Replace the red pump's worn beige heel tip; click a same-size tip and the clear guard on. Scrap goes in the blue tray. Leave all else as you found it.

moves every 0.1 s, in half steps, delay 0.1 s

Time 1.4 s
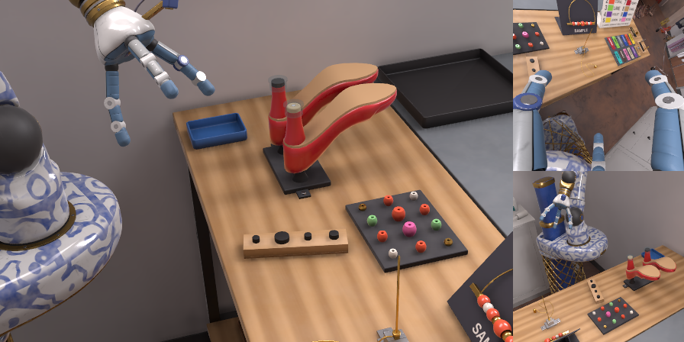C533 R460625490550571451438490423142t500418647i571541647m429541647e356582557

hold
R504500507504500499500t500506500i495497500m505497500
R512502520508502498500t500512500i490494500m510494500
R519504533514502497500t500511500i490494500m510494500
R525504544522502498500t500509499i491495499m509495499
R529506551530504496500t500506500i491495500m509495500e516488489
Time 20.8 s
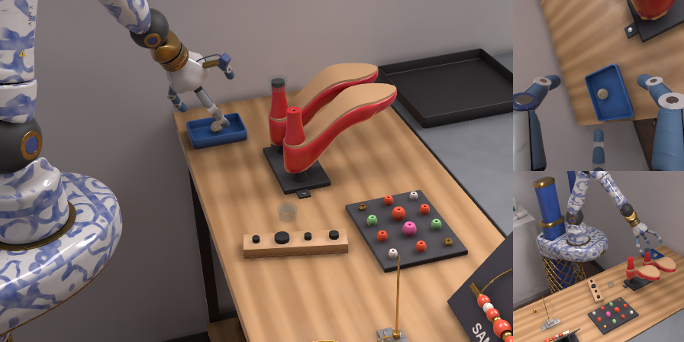C533 R464690614538584538445554436121t500432647i560535647m440535647e402575552

R512500389489518494500t500505500i490494500m511494500
R518504388487518495500t500506500i489494500m511494500
R522506389486518493500t500507500i490494500m510494500
R527506390488516492500t500508500i489494499m510494498
R533506391489514496500t500509500i490494494m510494494
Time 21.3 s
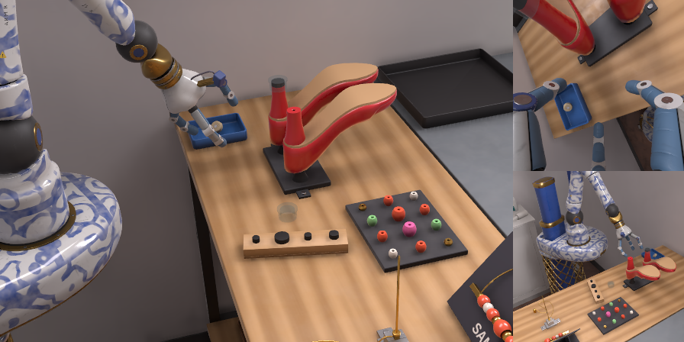C533 R467688585547585524439551440091t500441646i544526647m456526646e393572544

R537506392490514502500t500509500i490494490m510494490
R537506401491510508500t500508500i489494488m511493488
R535506409493508516500t500511495i490494492m510494492
R539508412493506524500t500512491i496498496m504498496
R546510407492506530500t500511489i497498499m503499499
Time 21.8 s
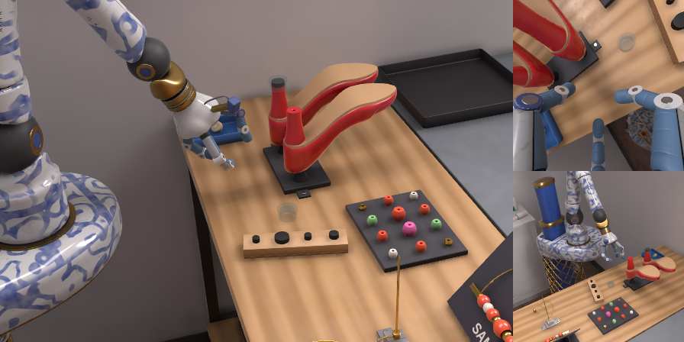C533 R475690558545588514430544443055t500456645i527516634m473515634e398571536

R551512402492508532500t500512491m502499500
R555514401493510534500t500506499i495497498m504497498
R558518405491510535500t500496504i499499500m501499500
R561522408492508532500t500498500
R555524421493506528500t500502496
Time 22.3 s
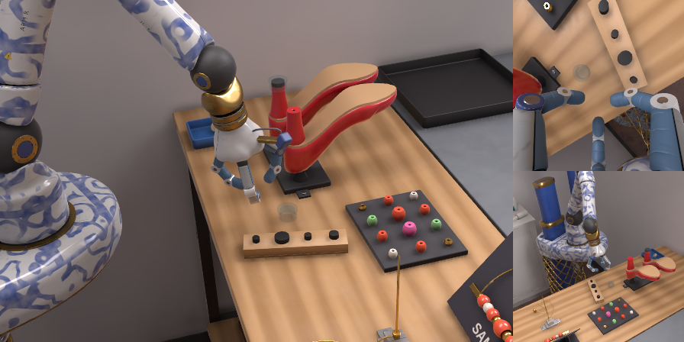C533 R487693532517598505417517447040t500469637i523513632m477513632e418578548

R545528438496506519500t500505495i501501500
R529532461496504511500t500504498
R515532483497502505500t500503499i499500499m501500499
R505524495t500501500i500500499m499500500
R500510500500500500500i500500501
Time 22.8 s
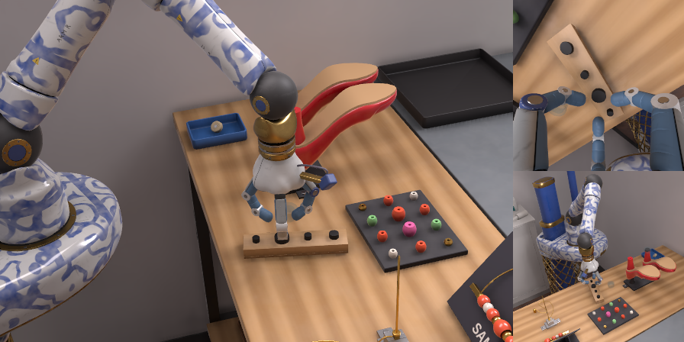C533 R497701517500600500413500450038t500472633i524514633m477513632e439592550

Ri500500501
hold
hold
R496514501
R493528504
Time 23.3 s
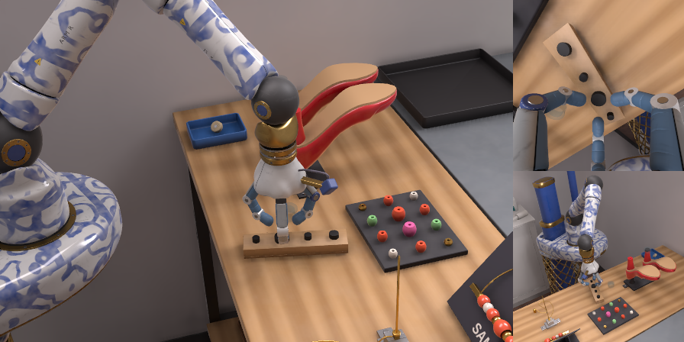C533 R497703517500600500413500450039t500472633i524514633m476513632e440592550

R495532503
R498526500
R500516498
hold
hold
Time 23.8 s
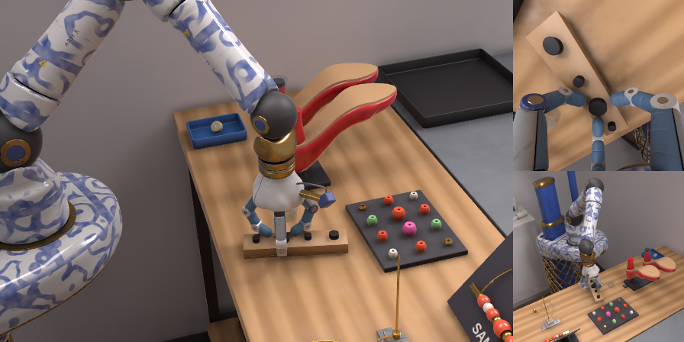C533 R496709518500600500413500450039t500472632i524514633m476513632e442595550

Rt500506500i495497499m505498500
Rt500511500i490494499m510495500
Rt500511500m510495500
Rt500507495i486492490m512494492
Rt500515486i474485475m522487478
Rt500523478i467481460m529483464
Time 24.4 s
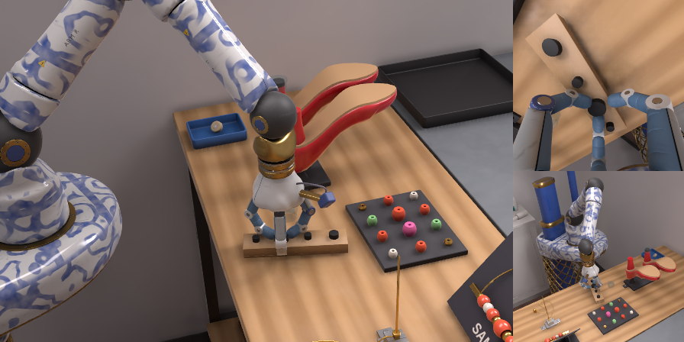C533 R496709517500600500413500450025t500480633i520512634m483510633e442595550

R498494502t500521483i470482467m526486472
R500484502t500517486i473484473m523487478
R500472500t500515488i474485476m521488481
R500462498500500498500
R500444500501500494500t500517487i473485473m522488479
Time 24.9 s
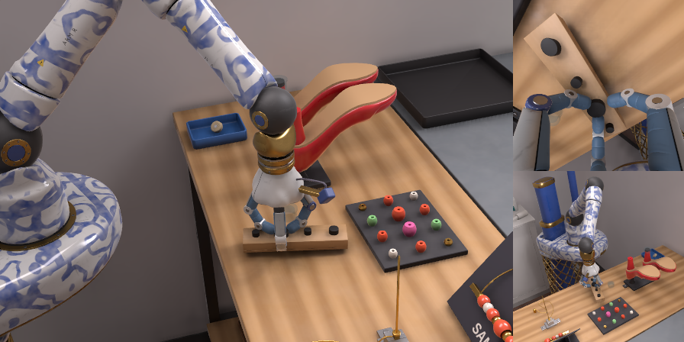C533 R496706518500600500413500450025t500480631i520511633m483509631e441593550

R498424502502500487500t500520485i471483469m525486475
R499408504502500479500t500522482i469482464m528485471
R500400508503500475500t500523481i468481462m529484469
R499398515505500473500
R500398520505500473500
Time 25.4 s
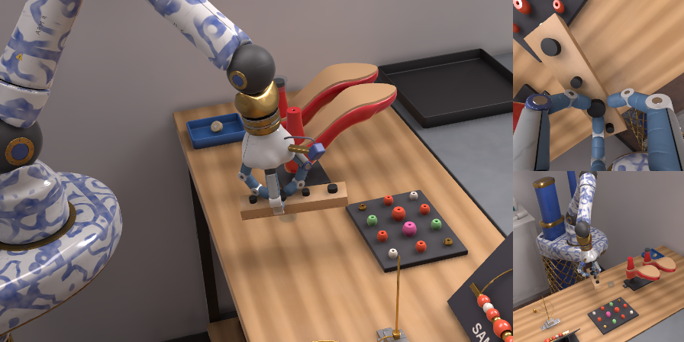C533 R496686519514599502414513450025t500480631i520511633m483509631e424581547

R502400528505500473500
R503404536505500474500
R506410548502500481500
R508420562
R513432575499500506500
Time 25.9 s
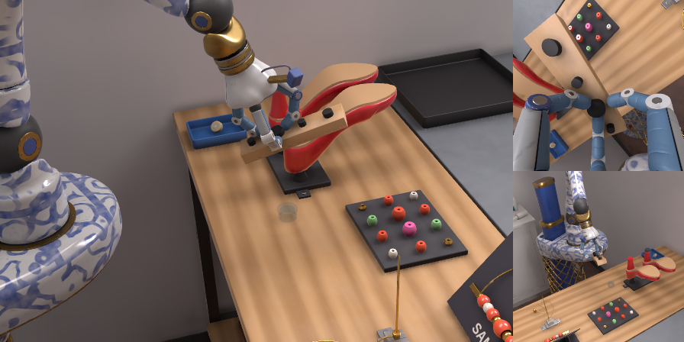C533 R498660528537593506420535451025t500480631i520511633m483509631e400571532

R518448586498500519500
R520470598497500527500
R521494604496500529500
R520518600496498529500
R519540592498498529500
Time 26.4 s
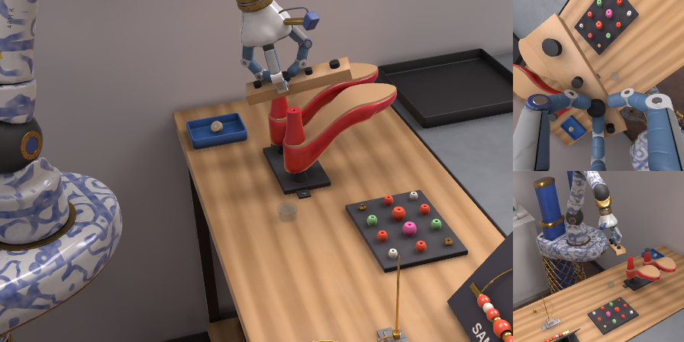C533 R502648551522598503415520451025t500480631i520511633m483509631e408575548

R517554574499500525500
R513562553498500521500
R508558529499500515500
R504544511i468481461m528484470
R500526502
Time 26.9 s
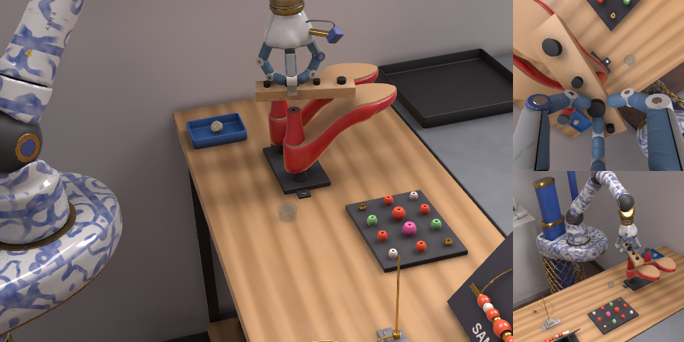C533 R506662568501600499413500450025t500480631i520511633m483509631e425588564

R498508498502500500500
R500500500
hold
hold
hold
R500484498
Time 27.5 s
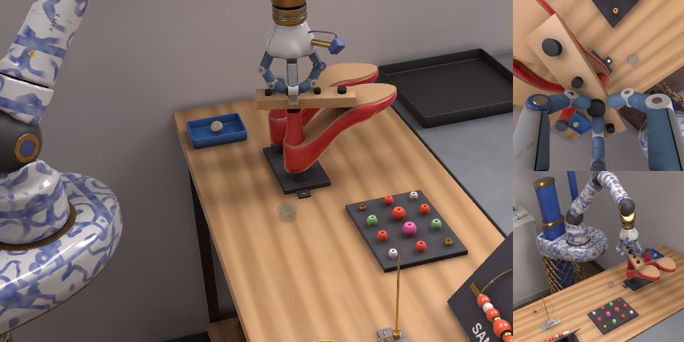C533 R506666569500600500413500450025t500480631i520511633m483509631e426589564

R499472496
R497472486
R494482471
R492498449
R488510433
